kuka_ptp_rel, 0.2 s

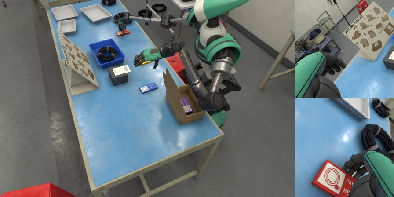R joints 65 42 -23 43 13 -72 59, 622 -615 764, 0 0 -100, 32 -95 0, 50, tips 15 13 125, 21 78 125, 4 78 125, -13 78 121, -27 74 109. L joints 65 58 -12 120 71 -89 27, 515 242 1089, 23 -16 -96, -93 25 -26, 83, tips 15 3 124, 21 -96 126, 4 -96 125, -13 -96 122, -28 -97 106. Torso joints 172. Base. Camera 628 1074 1794, -10 -64 -76, -99 13 1

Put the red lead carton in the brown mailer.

R: PTP_REL {A1 0.76, A2 1.99, A3 -2.14, A4 2.95, A5 2.47, A6 -2.59, A7 0.30}
R: GRIP(34.9)
L: PTP_REL {A1 -0.30, A2 0.23, A3 0.36, A4 0.17, A5 0.21, A6 0.08, A7 -0.01}
L: GRIP(83.6)
